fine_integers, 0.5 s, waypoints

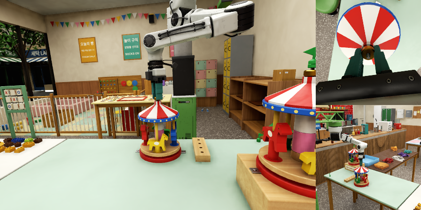R 592 -126 271, 0 0 -100, 84 54 0, 27. Base. Camera 1335 -18 382, -97 -14 -20, -13 99 -5
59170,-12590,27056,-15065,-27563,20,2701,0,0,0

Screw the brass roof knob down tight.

59186,-12598,27012,-27550,-15082,15,0,24,3,2
